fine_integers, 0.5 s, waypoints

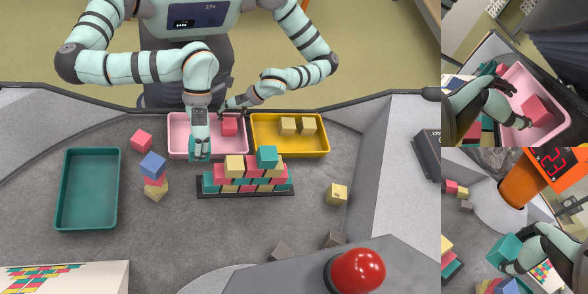R 606 -99 307, -1 0 -100, 99 -17 -1, 45, tips 13 10 104, 17 67 106, 3 67 105. L 386 79 100, 0 0 -100, 11 99 0, 57, tips 13 -5 105, 18 -74 106, 3 -74 105. Base. Camera 1037 -256 1031, -49 24 -84, 25 96 13
60577,-9872,30732,-24033,-20211,100,4476,1272,956,10448,1732,6668,10565,307,6717,10531,38649,7864,10026,1752,31353,-73,5697,1291,-462,10497,1780,-7411,10577,316,-7427,10527,0,0,0

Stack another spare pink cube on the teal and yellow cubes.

59636,3974,29258,-23980,-20291,-10,2978,1373,2455,10247,1739,5706,10397,331,6168,10430,38091,8051,8658,2616,31352,-22,5739,1295,-468,10485,1746,-7506,10570,319,-7448,10529,1,-10,1
